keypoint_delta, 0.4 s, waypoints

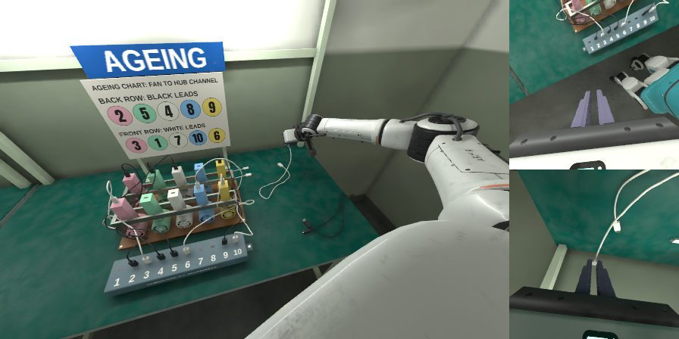R 163 456 700, -12 71 70, -98 4 -21, 11. L -384 225 -13, 0 100 0, 100 0 -4, 14. Base. Head -31 42. Camera 566, 0 67 74, 100 0 0

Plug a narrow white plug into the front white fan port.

R519422470420522451451521437 L500500500 B500500500 E500500
